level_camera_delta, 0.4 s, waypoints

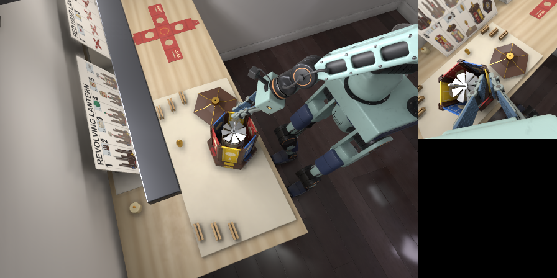R 79 724 429, -54 84 10, 19 0 98, 13. Base. Camera 893, -2 91 42, 100 3 0

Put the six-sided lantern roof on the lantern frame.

R497466508500502503500 B500500500
